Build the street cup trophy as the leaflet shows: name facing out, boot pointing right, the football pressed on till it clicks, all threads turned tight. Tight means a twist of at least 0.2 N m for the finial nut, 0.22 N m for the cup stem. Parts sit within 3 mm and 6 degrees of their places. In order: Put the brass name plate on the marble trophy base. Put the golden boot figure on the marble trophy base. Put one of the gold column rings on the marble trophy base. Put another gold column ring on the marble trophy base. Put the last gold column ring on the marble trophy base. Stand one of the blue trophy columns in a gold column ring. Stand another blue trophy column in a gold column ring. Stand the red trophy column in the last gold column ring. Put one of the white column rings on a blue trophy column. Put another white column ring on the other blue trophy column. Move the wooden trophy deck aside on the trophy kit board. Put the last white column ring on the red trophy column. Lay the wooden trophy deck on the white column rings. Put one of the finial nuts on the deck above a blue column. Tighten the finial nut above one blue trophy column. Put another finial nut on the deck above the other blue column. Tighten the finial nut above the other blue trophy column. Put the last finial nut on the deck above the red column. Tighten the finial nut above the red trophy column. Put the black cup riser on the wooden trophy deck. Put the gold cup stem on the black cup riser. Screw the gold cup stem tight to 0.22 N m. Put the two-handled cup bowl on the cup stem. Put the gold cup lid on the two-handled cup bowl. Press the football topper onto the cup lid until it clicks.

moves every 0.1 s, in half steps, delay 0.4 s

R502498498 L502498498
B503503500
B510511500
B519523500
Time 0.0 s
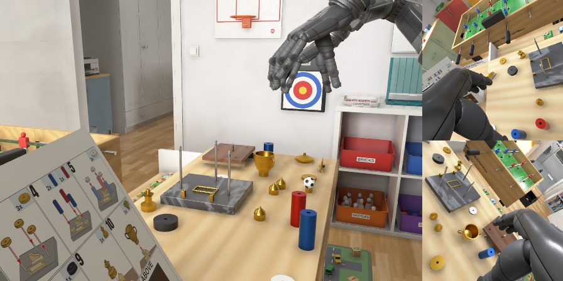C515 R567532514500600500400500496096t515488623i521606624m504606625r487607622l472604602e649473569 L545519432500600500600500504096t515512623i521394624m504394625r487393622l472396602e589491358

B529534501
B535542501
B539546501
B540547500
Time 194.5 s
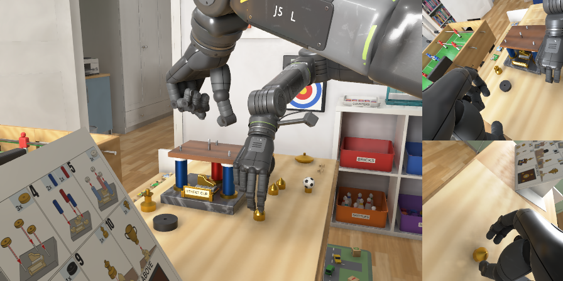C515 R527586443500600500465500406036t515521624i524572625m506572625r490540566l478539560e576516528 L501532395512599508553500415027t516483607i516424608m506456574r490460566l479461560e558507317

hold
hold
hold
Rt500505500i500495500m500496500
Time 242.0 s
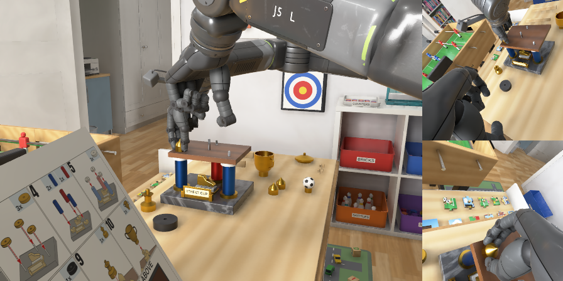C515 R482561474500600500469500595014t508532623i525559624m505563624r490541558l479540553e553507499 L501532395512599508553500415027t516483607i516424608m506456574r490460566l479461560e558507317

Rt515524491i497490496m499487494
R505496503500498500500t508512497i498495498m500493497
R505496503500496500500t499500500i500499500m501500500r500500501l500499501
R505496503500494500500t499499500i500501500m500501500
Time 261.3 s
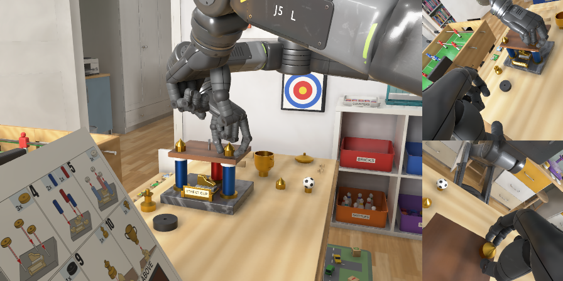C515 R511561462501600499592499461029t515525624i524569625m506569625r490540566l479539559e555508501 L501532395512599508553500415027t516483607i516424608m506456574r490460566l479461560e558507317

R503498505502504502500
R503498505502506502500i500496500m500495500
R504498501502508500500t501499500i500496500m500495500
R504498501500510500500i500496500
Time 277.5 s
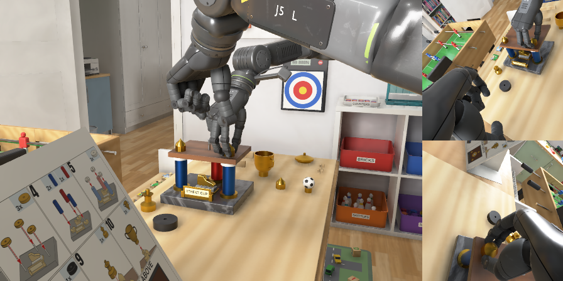C515 R511561462500600500427500432016t515531624i524561625m506563625r490541557l478541552e585498531 L501532395512599508553500415027t516483607i516424608m506456574r490460566l479461560e558507317

R500498502502610500500
R500496502502614502500
R500498502502616502500e424478426
R499498504502618500500e423468411
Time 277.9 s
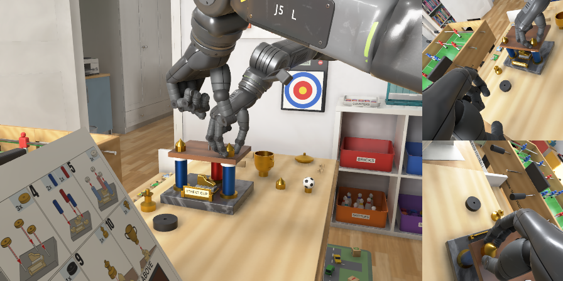C515 R511561462501600500402501481016t514531624i524561625m506563625r490542556l478541551e581502529 L501532395512599508553500415027t516483607i516424608m506456574r490460566l479461560e558507317

R501496504500618498500
R501496504502620498500e436488410
R503498503502618498500e448476411
R503496503502616500500e460462411
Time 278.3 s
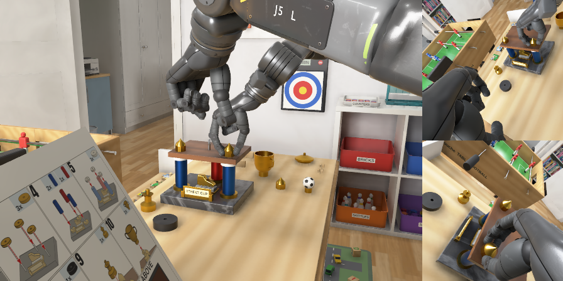C515 R511561462500600500421500561016t514530624i524560625m506563625r490542556l478541551e568497516 L501532395512599508553500415027t516483607i516424608m506456574r490460566l479461560e558507317

R503496503500584500500
hold
R505496503500510498500
hold
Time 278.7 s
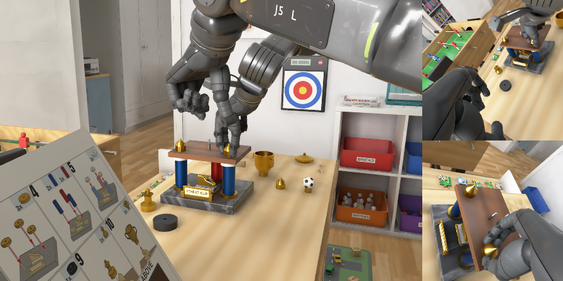C515 R511561463499600500486500599016t513530624i524560625m506563625r490542556l478541551e558493500 L501532395512599508553500415027t516483607i516424608m506456574r490460566l479461560e558507317

R503496503t504525491r500501499
Rt503515496i498494498m500493497r500501500
R503496503498498500500t500503500i500499500m500499500r500499500
R503496503498494500500t500499500i500501500m500501500r500499500
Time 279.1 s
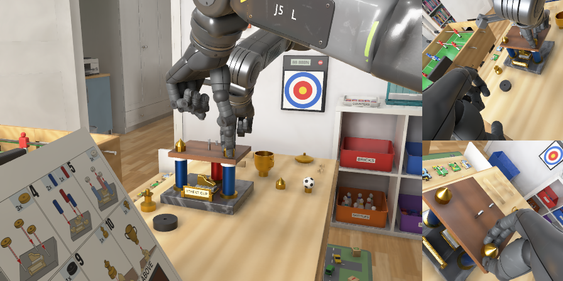C515 R511561463499600501504499600016t513530624i524560625m506563625r490542556l478541551e556492496 L501532395512599508553500415027t516483607i516424608m506456574r490460566l479461560e559506317

R504498501498492498500t500499500i500502500m500502500
R504498501500486498500t500499499i500502500m500502500
R502500500500476498500t499499499i500503500m500503500
R502498500500456500500t499497499i500504500m500504500
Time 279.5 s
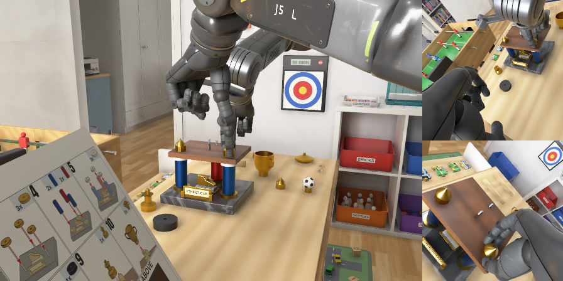C515 R511561463499600500503500600019t513528625i524561625m506563625r490542556l478541551e556492497 L501532395512599508553500415027t516483607i516424608m506456574r490460566l479461560e559506317

R502498500500426500500m500503500e528486541
R502498500500400500500
R502498498500388498500t501500500i500502500r500499502l500499501e551496575
R500496498498386500500t501501501i500502500r500499504l501498505
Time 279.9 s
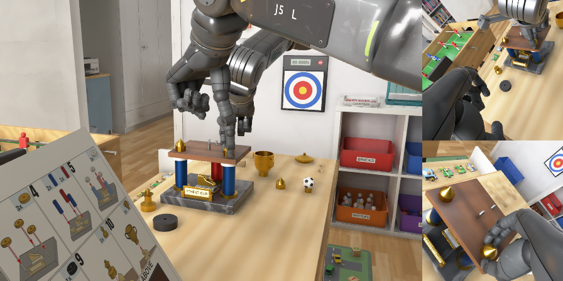C515 R511561463500600501491499600024t513525624i524563625m506566625r490542556l478541551e558491499 L501532395512599508553500415027t516483607i516424608m506456574r490460566l479461560e558506317

R502498498498388500500t502501501i500502500l500499504e565516584
R502498498500388500500r500499506l500499503
R502498498500386500500m500501500l500500502e570524573
R500498498500390500500r500500504
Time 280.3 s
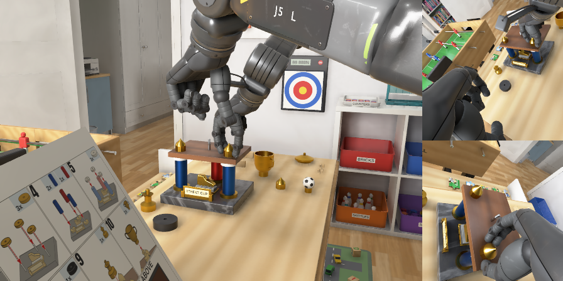C515 R511561463500600500426500567028t513524624i524567625m506568625r490541558l478540552e567490512 L501532395512599508553500415027t516483607i516424608m506456574r490460566l479461560e558507317

R500496500498400500500r500500502l501500502
R500498500498408500500r500500502
R500498498498414500500l500500502
R500498498498416502500l500500502
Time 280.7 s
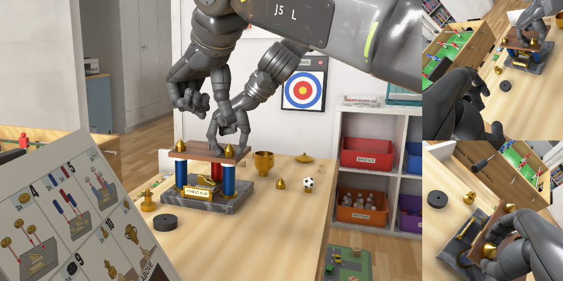C515 R511561463501600501400501507029t515525624i524568625m506569625r490540563l478540556e580495527 L501532395512599508553500415027t516483607i516424608m506456574r490460566l479461560e558507317

R502496498500418502500
R502498498500418500500
R502498498500414500500
R503498497500408500500
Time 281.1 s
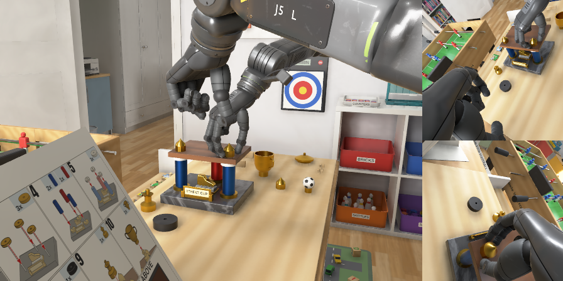C515 R511561463501600501415501448029t515525624i524568625m506569625r490540566l478540558e585500531 L501532395512599508553500415027t516483607i516424608m506456574r490460566l479461560e558507317

R502498498500398500500e445520463
R503496497500392500500
R503496497500386500500
R505498497500386500500e422510426
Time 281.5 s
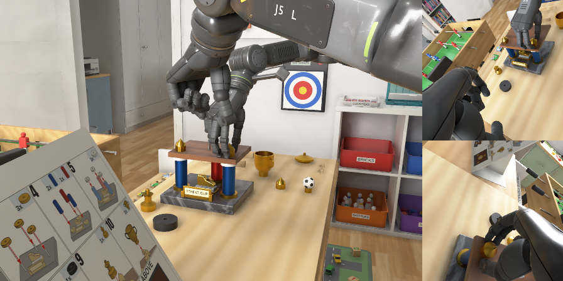C515 R511561463500600501455501411029t515525624i524568625m506569625r490540566l478539559e581505530 L501532395512599508553500415027t516483607i516424608m506456574r490460566l479461560e558507317

R504498499500384500500
R502496498500386500500
R502498498500386500500e434498408
R502498498502402500500
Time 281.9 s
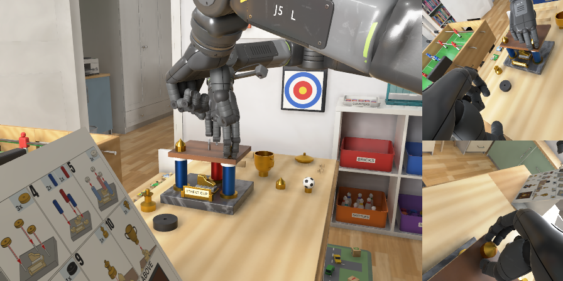C515 R511561463500600501525501403029t515525624i524568625m506569625r490540566l478539559e568508519 L501532395512599508553500415027t516483607i516424608m506456574r490460566l479461560e558507317

R504496501504440501500
R504496501
hold
R502498500500500500500
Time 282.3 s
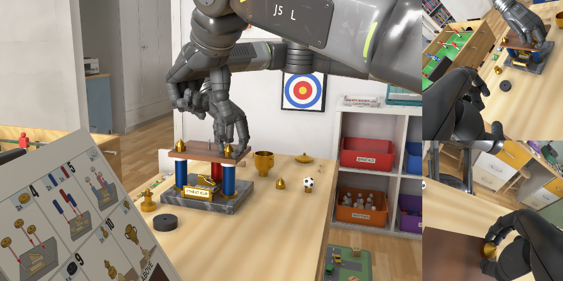C515 R511561462500600499588499453029t515525624i524568625m506569625r490540566l478539559e556508504 L501532395512599508553500415027t516483607i516424608m506456574r490460566l479461560e558507317

hold
hold
R501498496500504500500t500502500m500499500
R501498496500506500500t500505500i500496500m500495500
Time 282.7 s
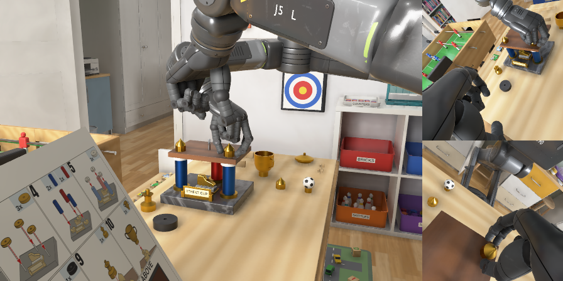C515 R512561463500600500592500462029t515525624i524568625m506569625r490540566l478539559e555508502 L501532395512599508553500415027t516483607i516424608m506456574r490460566l479461560e558507317

R502498498500508500500t500505500
R502498498500508500500t500505500m500495500
R502498498500510500500t500499500i500496500m500495500
R502498498500516500500i500496500
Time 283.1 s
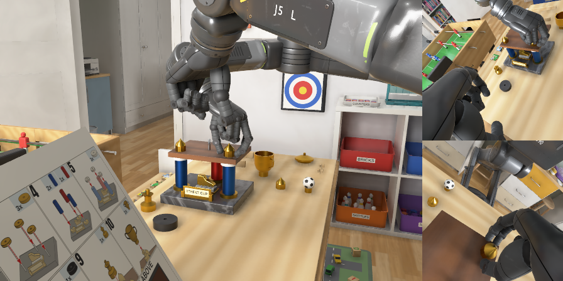C515 R511561462500600500592500460026t515526624i524568625m506568625r490540566l478539559e555508502 L501532395512599508553500415027t516483607i516424608m506456574r490460566l479461560e558507317

R504498499502550500500t501505499i499500500m500499500
R502498500502586500500t502514497i499498499m500497498r500501498l501500499e542500562
R502498500500610500500t503521494i498495498m500494497r500500497l501500497
R502498500500616500500t504525492i499491497m500491496e566494582
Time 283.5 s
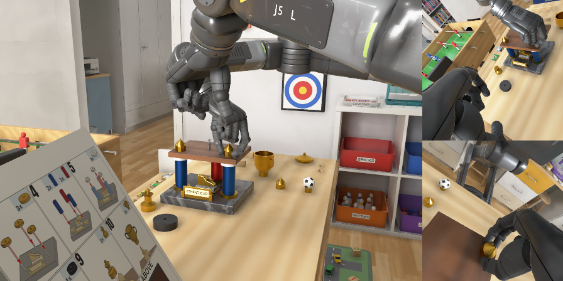C515 R511561462500600500589500454020t514527625i524563625m506562625r490540566l478539559e556508503 L501532395512599508553500415027t516483607i516424608m506456574r490460566l479461560e558507317

R504498499500618502500t505526490i498489496m499489495r500500497
R504496499500618502500t505526490r500500497l500500498
R505496497498616502500i498489496m499489495l500500498e576484564
R503496497498612502500r500500497l500501498
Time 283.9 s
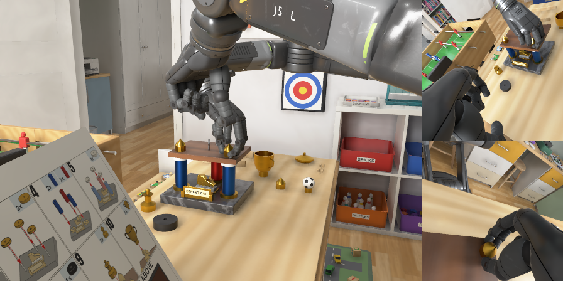C515 R511561462500600501552501415018t513530624i523563625m506562625r490540564l479540557e565508516 L501532395512599508553500415027t516483607i516424608m506456574r490460566l479461560e558507317

R503496497500602502500t505525491i499488496l500501498e551462530 Le497504503
R503496495500590502500
R503496495500582500500i498488496r500501498l500501498
R503496495500578500500
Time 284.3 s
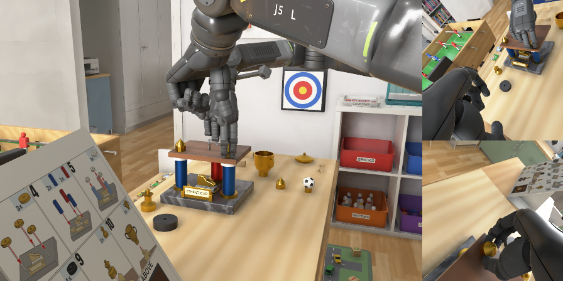C515 R511561463500600501468501405016t513531624i523563625m505561625r490540560l479540554e579505529 L501532396512599508553500415027t516483607i516424608m506456574r490460566l479461560e558507317

R501496494500578500500e498492498
R501496494500580502500r500501499l500501499e488520499
R501496496500590502500e471528492
R501496496502600502500
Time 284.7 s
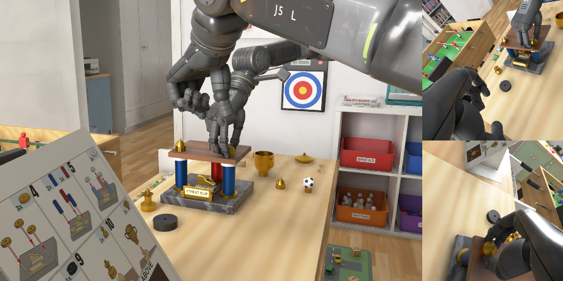C515 R511561463501600500426501432016t513531624i524563625m505561624r490540558l478541552e585499531 L501532395512599508553500415027t516483607i516424608m506456574r490460566l479461560e558507317

R499496496502608500500t506525490r499501499
R499496496502614500500
R499496496502616502500e421476421
R499496496503616503500e423472413
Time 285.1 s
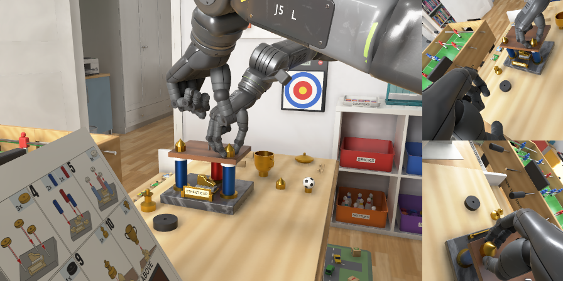C515 R511561463501600500400501491016t513531624i524563625m505561624r490542557l478542551e581502530 L501532395512599508553500415027t516483607i516424608m506456574r490460566l479461560e558508317

R498496498504618501500e428472406
R498496498502618500500e436482408
R498496498502618500500e448472409
R498496500502614500500e458470413
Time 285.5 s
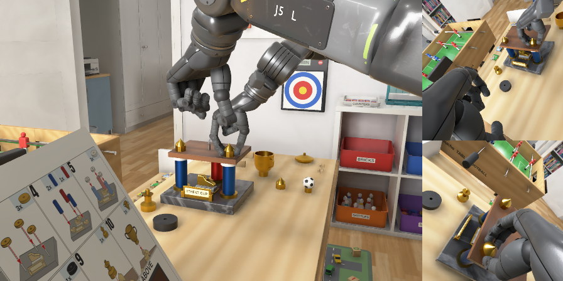C515 R512561463500600499421501561016t513531624i523563625m505561624r490542556l478542551e568497516 L501531395512599508553500415027t516483607i516424608m506456574r490460566l479461560e558507317

R498494500502582500500t508525491r500501499
R498494500502542500500
hold
hold
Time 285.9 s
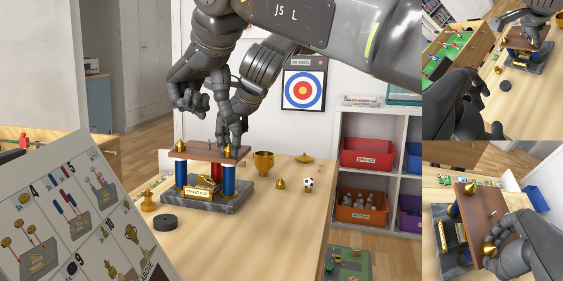C515 R512561463500600499477501597016t513531624i523563625m505561624r490542556l478542551e558493500 L501532395512599508553500415027t516483607i516424608m506456574r490460566l479461560e558507317

hold
R498496502502498502500t504516496i499492498m500494498
R498496502500494502500t500503500i500499500m500499500
R498496502500492500500t500499500i500501500m500501500
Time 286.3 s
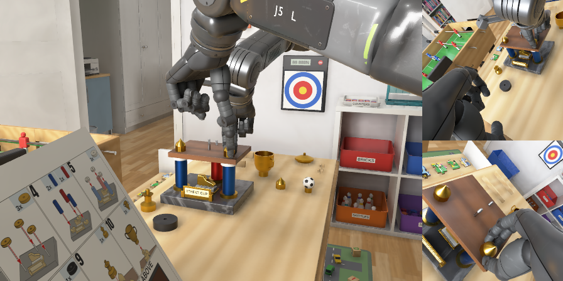C515 R512561462501600500504500600016t514531624i523563625m505561624r490543556l478542551e556492496 L501532395512599508553500415027t516483607i516424608m506456574r490460566l479461560e558507317

R498496502500490500500t500499500i500501500m500501500
R498496502502480500500t500499499i500502499m500502499
R500498502500462500500t501498500i500503500m500502500
R502498500500432500500t501497499i500503500m500504499e523490536
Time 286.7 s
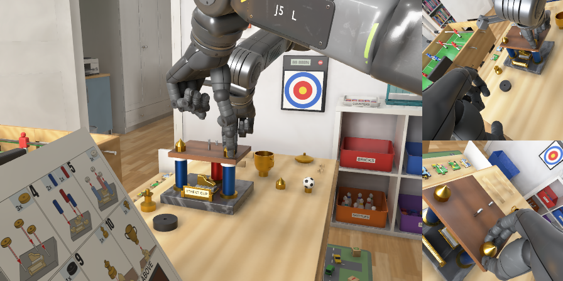C515 R512561462500600500502500600018t514530624i524564625m505562625r490543556l478542551e556492497 L501532395512599508553500415027t516483607i516424608m506456574r490460566l479461560e558507317

R502498500500406500500i500501500m500503500
R502498500500388500500t500498499e550492572
R502498500500384500500t500499500i500501500m500501500r500499504l501498502
R502496498500382500500t501500501m501502501l500499503e567510586
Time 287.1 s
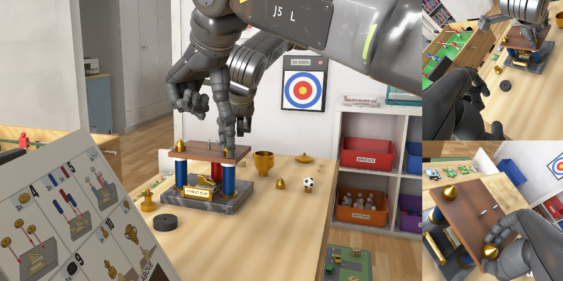C515 R511561463500600500477500597024t514526624i524567625m505565625r490543556l478542551e559491501 L501532395512599508553500415027t516483607i516424608m506456574r490460566l479461560e558507317

R502496498500384500500t501500501r500498507l501498505
R502496498498386502500l500499503
R502498498498388500500r500499505e567534568
R500498500498398502500r500499503l500500502
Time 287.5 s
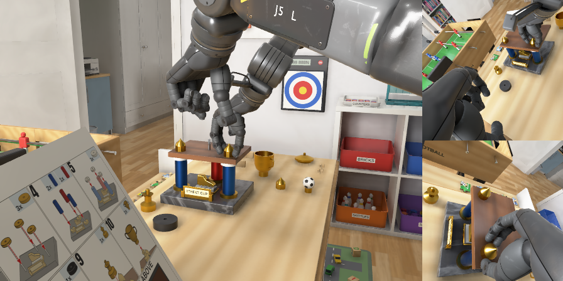C515 R511561463501600500422500562027t514525623i524567625m505567624r490542557l478541552e569491516 L501532395512599508553500415027t516483607i516424608m506456574r490460566l479461560e558507317

R498498500498408502500r500500502
R500498498498416500500i500501501r500500502e522518519
R500498498500420500500r500500501l500500502
R500498498500420500500e497534505 Le500500502
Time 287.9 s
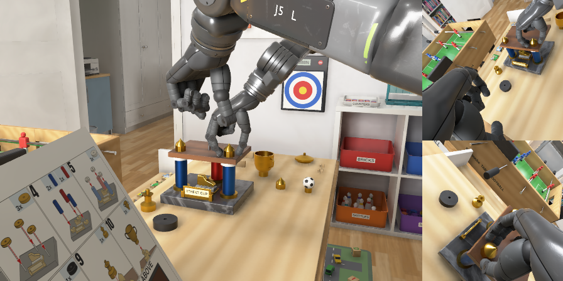C515 R511561462501600501400501491028t515525624i524568625m506568625r490540564l478540556e582497529 L501532395512599508553500415027t516483607i516424608m506456574r490460566l479461560e558507317

R500498498500416500500e487558503
R502498500500412500500l501499501e473570494
R504498499500404500500
R505498497498396500500
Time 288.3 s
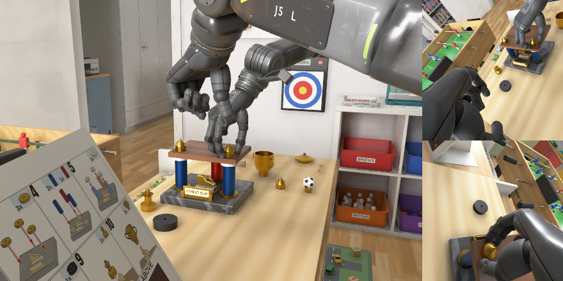C515 R511561462500600501420501439029t515525624i524569626m506568625r490540566l478540558e584501532 L501532395512599508553500415027t516483607i516424608m506456574r490460566l479461560e558507317

R503498497498388500500
R502498498500384500500i500498499
R504498499500382502500i500496499
R508498502500380500500i500492498e425496414
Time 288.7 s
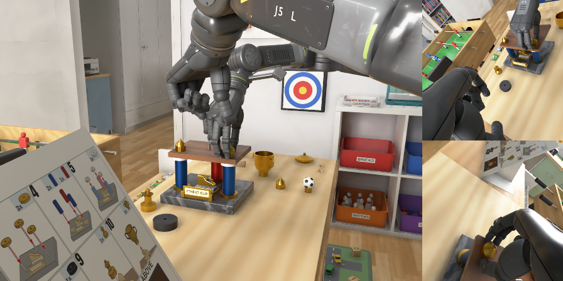C515 R511561463501600501468501405029t515525624i524570626m506568625r490540566l479539560e578511529 L501532395512599508553500415027t516483607i516424608m506456574r490460566l479461560e558507317

R504498501500384500500e430486409
R502498498502418500500i500499500
R500498498502460500500i500501501
R502498500
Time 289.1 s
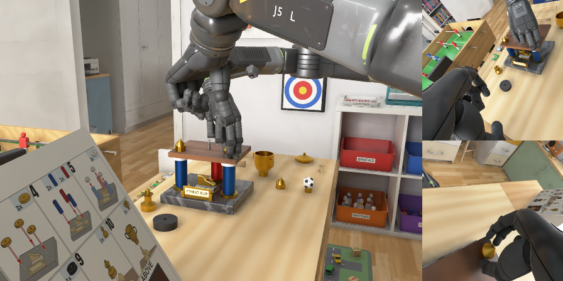C515 R511561462500600499552499415028t515525624i524569625m506568625r490540566l479539560e564514515 L501532395512599508553500415027t516483607i516424608m506456574r490460566l479461560e558507317

Ri500501500
hold
Rt500504500i500495500m500495500
R502496500502504500500t500505500
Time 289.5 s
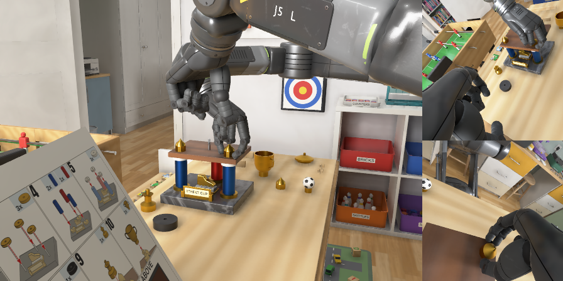C515 R511561462500600499579499439028t515525624i524568626m506568625r490540566l479539560e558512507 L501532395512599508553500415027t516483607i516424608m506456574r490460566l479461560e558507317

R502496502502506500500i500495500m500495500
R504496501502508500500t500501500i500499500m500499500
R504496499500508500500t501508498i500496499m500497499r500500499l500500499
R502496498500510502500t502516495i499492498m500493497r500500497l500500497
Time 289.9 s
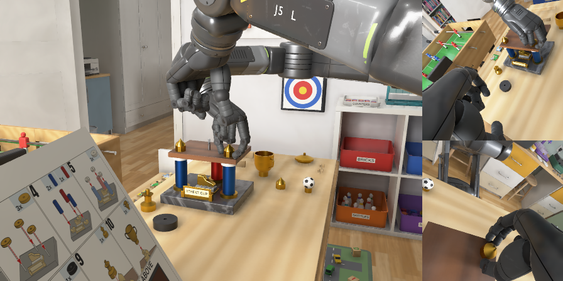C515 R511561462500600500579500438023t515527624i524565626m506565625r490540566l479539560e558512507 L501532395512599508553500415027t516483607i516424608m506456574r490460566l479461560e558507317

R502498498500526502500t503524492i498489496m500490495l501500497
R502498498500562500500m500490495r500500497e531500544
R502496498500598500500t503524492i498488496m499489496r500500497l501501497
R502496500500618502500t504526491i498487496m499489496
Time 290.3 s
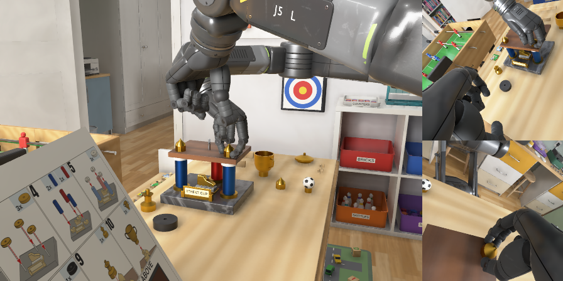C515 R511561463500600501576500435020t514528624i524563625m506563625r490540566l479539559e559512509 L501532395512599508553500415027t516483607i516424608m506456574r490460566l479461560e558507317

R502496500500620502500r500500497e577490576
R500496500500618502500m500488495r500500497l500500498
R500496498500614502500l500500498
R500498498500604502500e553476536
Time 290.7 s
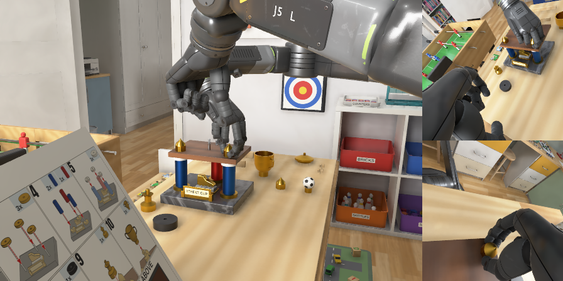C515 R511561463500600501530501405017t514530624i523562625m506562625r490540561l479540555e568512520 L501532395512599508553500415027t516483607i516424608m506456574r490460566l479461560e558507317

R500496498500596502500r500501498l500501498
R500496500500590502500
R500496500500588502500
R500496500500586502500r500501499l500501499e502474498
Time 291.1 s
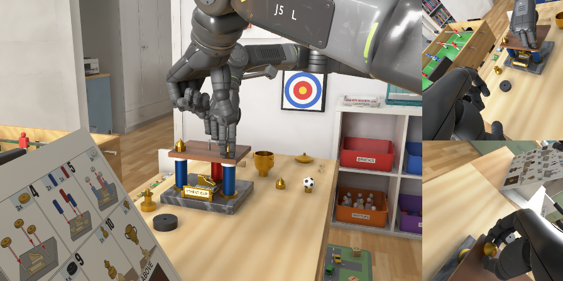C515 R511561463500600501464501407017t514531624i523562625m506562625r490540559l479540553e581509531 L501532395512599508553500415027t516483607i516424608m506456574r490460566l479461560e558507317

R500498500500588500500
R500496500500592500500
R498496502500594500500r499502499e458478468
R500496502502594502500
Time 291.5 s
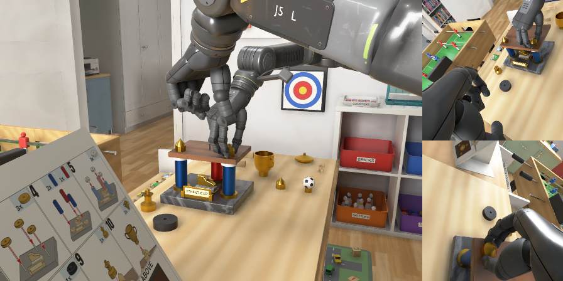C515 R511561463500600501414500448016t513531624i523562625m506562625r490541557l478541551e585505533 L501532395512599508553500415027t516483607i516424608m506456574r490460566l479461560e558507317

R500496502502594502500e442472448
R500498502502594500500t508524491i498488496
R499496504500594500500
R501498504500594500500t511524492i498491497m499488495e441486434
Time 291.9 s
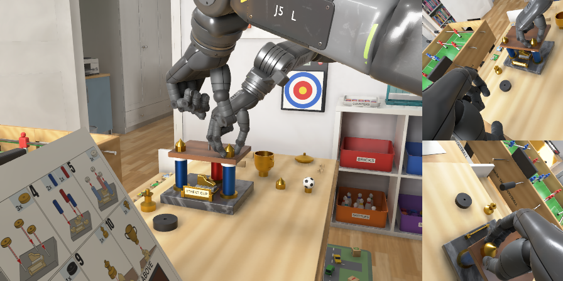C515 R511561462500600500400500506016t511530624i524561625m506562625r490543556l478542551e579500527 L501532395512599508553500415027t516483607i516424608m506456574r490460566l479461560e558507317

R503496505500594500500t511524492i498492497m499489495
R503496503502594498500t512523492
R503498503500594498500t512522493m500491496e454492430
R503498503500594498500t513522493i498493497e463474428
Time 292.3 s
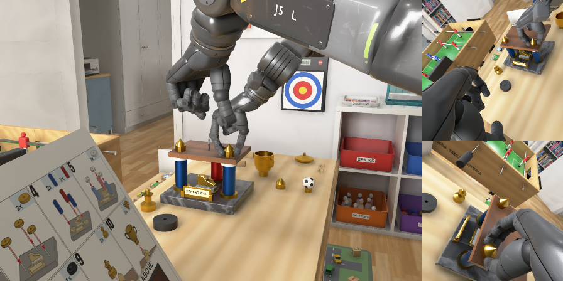C515 R511561463500600500417500556016t510530624i524560625m506562625r490543556l478542551e567497516 L501532395512599508553500415027t516483607i516424608m506456574r490460566l479461560e558507317

R502496500500570500500t513523492i498490496m500493497
R498496500500536500500
Re496492489
Rt516522492m500496498
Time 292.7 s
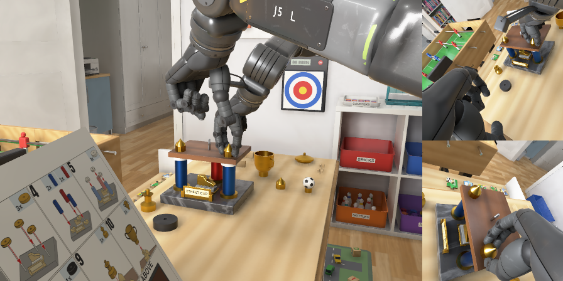C515 R511561463500600501465499593015t510530624i524561625m506560624r490543556l478542551e559494503 L501532395512599508553500415027t516483607i516424608m506456574r490460566l479461560e558507317

hold
hold
R496496499498498500500t512515496i498493498m500497499
R496496499498496500500t503503500i499498500m500499500
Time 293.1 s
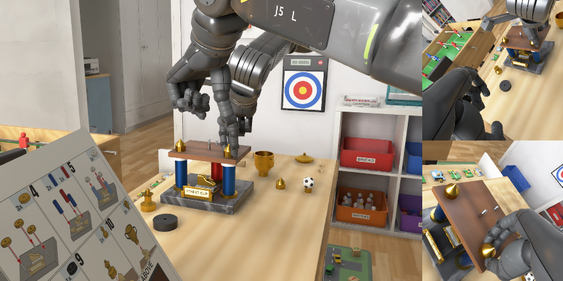C515 R512561463500600501486499599013t509531623i524561625m506558624r490543556l478542551e558492500 L501532395512599508553500415027t516483607i516424608m506456574r490460566l479461560e558507317

R496496499498494500500t500499500i500501500m500501500
R498496500498492500500t500499500i500501500m500501500
R498496498498480500500t501499500i500502500m500502500
R500496498498464500500t502499500i500503500m500502500
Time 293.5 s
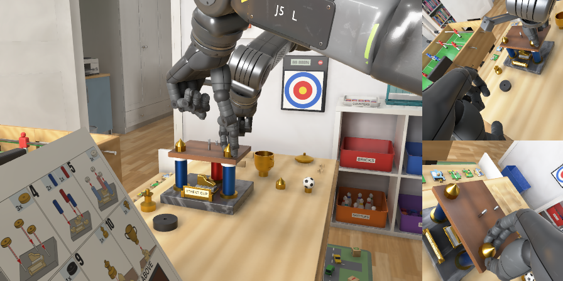C515 R512561463500600501485499599014t509531623i524561625m506559624r490543556l478542551e558492500 L501532395512599508553500415027t516483607i516424608m506456574r490460566l479461560e558507317

R500498498498438498500t504496500i500505500m500506500r500499502l500499501
R502498498500414498500t507497500i500505500m500508500r501497503l501498505
R502498500500400500500t507497500m500506501r500498506l500499504e549502568
R502498498500398500500t504500500r500499504l501498504
